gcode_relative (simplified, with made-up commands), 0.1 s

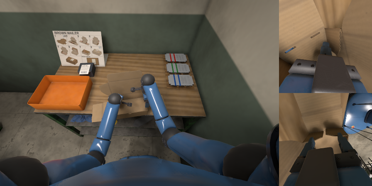R 518 -71 903, 1 0 -100, -99 -11 -1, 79. L 546 130 843, 42 5 -90, 80 -48 35, 0. Base. Head -3 56. Camera 98 -3 1626, 56 -3 -83, -5 -100 0

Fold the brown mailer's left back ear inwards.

T1 G91 G1 X0.0 Y0.0 Z0.0 A0.0 B0.0 C0.0 S79.5
T2 G91 G1 X-9.6 Y0.3 Z1.4 A-1.1 B2.5 C0.6 S0.1
